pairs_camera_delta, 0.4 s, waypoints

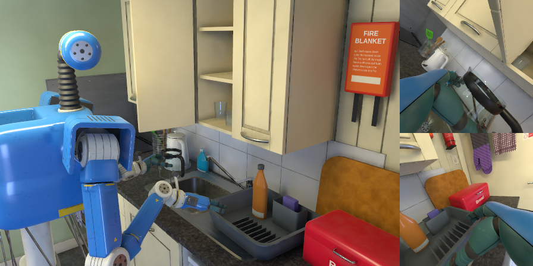R 43 279 1345, 48 31 82, 83 15 -54, 96, tips 15 -12 123, 21 106 124, 4 106 125. L -141 134 1663, 100 4 9, 7 28 -96, 96, tips 14 13 122, 21 -110 121, 4 -114 121. Base. Camera 1766, -2 -96 -28

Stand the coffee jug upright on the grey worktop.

R: position x=-2 y=-2 z=+3 rotation rx=-0.1 ry=+0.0 rz=-0.1 thumb thumb_x=+0 thumb_y=+0 thumb_z=+0 index index_x=+0 index_y=+0 index_z=+0 | L: position x=-3 y=-1 z=+3 rotation rx=-0.2 ry=+0.1 rz=-0.2 grip=-1 thumb thumb_x=+1 thumb_y=-22 thumb_z=+3 index index_x=-1 index_y=+23 index_z=+5 middle middle_x=+1 middle_y=+17 middle_z=+3 | base forward=-6 left=+116 turn_left=-0.1
